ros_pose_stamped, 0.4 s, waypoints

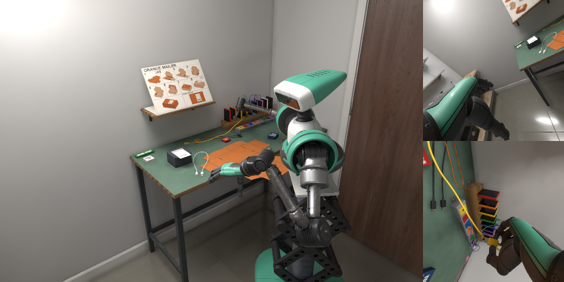R 265 -734 1054, -65 -54 -53, 64 -77 0, 3, tips 18 34 106, 18 60 108, 7 45 63, -10 43 56, -22 42 51. L 368 340 1130, 24 -13 -96, -84 46 -27, 96, tips 15 12 123, 21 -106 124, 4 -106 125, -13 -107 122, -28 -104 102. Base. Camera 317 1302 1763, 10 -90 -42, -100 -9 -4
right_pose: {position: {x: 0.2650, y: -0.7339, z: 1.0542}, orientation: {x: 0.823, y: 0.296, z: -0.455, w: 0.167}}
right_gripper: {position: 0.0035}
right_thumb: {thumb_x: 0.0176, thumb_y: 0.0340, thumb_z: 0.1063}
right_index: {index_x: 0.0185, index_y: 0.0603, index_z: 0.1077}
right_middle: {middle_x: 0.0065, middle_y: 0.0447, middle_z: 0.0628}
right_ring: {ring_x: -0.0102, ring_y: 0.0428, ring_z: 0.0555}
right_little: {little_x: -0.0220, little_y: 0.0422, little_z: 0.0509}
left_pose: {position: {x: 0.3681, y: 0.3400, z: 1.1299}, orientation: {x: -0.505, y: 0.852, z: -0.118, w: 0.070}}
left_gripper: {position: 0.0960}
left_thumb: {thumb_x: 0.0151, thumb_y: 0.0120, thumb_z: 0.1231}
left_index: {index_x: 0.0211, index_y: -0.1057, index_z: 0.1242}
left_middle: {middle_x: 0.0040, middle_y: -0.1062, middle_z: 0.1253}
left_ring: {ring_x: -0.0125, ring_y: -0.1069, ring_z: 0.1215}
left_little: {little_x: -0.0281, little_y: -0.1044, little_z: 0.1022}
base: {forward: 0.0000, left: 0.0000, turn_left: 0.000}

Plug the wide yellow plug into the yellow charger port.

right_pose: {position: {x: 0.2665, y: -0.7329, z: 1.0551}, orientation: {x: 0.823, y: 0.296, z: -0.456, w: 0.167}}
right_gripper: {position: 0.0000}
right_thumb: {thumb_x: 0.0176, thumb_y: 0.0399, thumb_z: 0.1036}
right_index: {index_x: 0.0191, index_y: 0.0546, index_z: 0.1048}
right_middle: {middle_x: 0.0065, middle_y: 0.0448, middle_z: 0.0632}
right_ring: {ring_x: -0.0104, ring_y: 0.0431, ring_z: 0.0556}
right_little: {little_x: -0.0214, little_y: 0.0417, little_z: 0.0514}
left_pose: {position: {x: 0.3697, y: 0.3413, z: 1.1289}, orientation: {x: -0.505, y: 0.852, z: -0.119, w: 0.069}}
base: {forward: -0.0372, left: -0.0287, turn_left: 0.030}
